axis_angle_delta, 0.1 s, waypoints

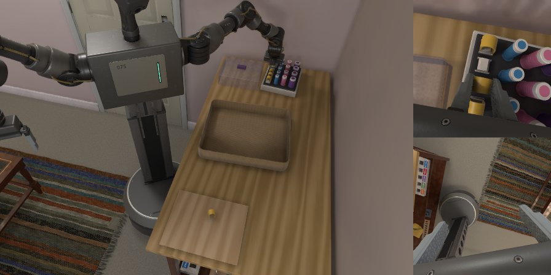R 431 -427 472, 0 0 -100, 0 -100 0, 110. L -224 825 96, -40 30 -87, 61 80 0, 27. Base. Camera 1152 -29 1194, -63 19 -75, 29 96 1

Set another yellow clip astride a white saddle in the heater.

right position: 0.1 0.0 -0.1; rotation: 0.91 -0.42 -0.03 0.1
left position: 0.0 -0.1 -0.9; gripper: 2.1
base: 0.0 0.0 0.0
